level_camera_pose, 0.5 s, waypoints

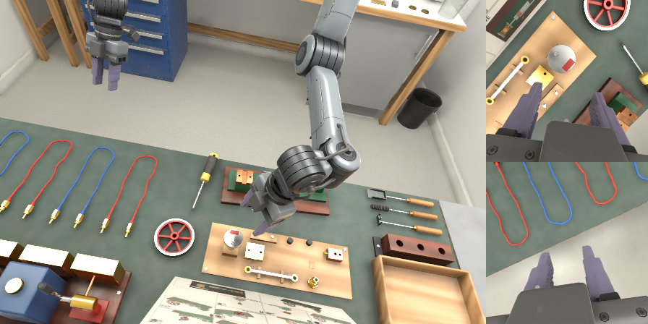R -315 567 674, -16 91 -39, -92 0 39, 40. L 104 609 310, -25 97 1, -41 -12 90, 62. Base. Camera 768, 10 79 60, 99 -13 0
R421642419484591461408500539040 L526652327475597501459488590062 B500500500

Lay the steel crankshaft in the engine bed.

R421642418 L521656321462592505512500599062 B501500500
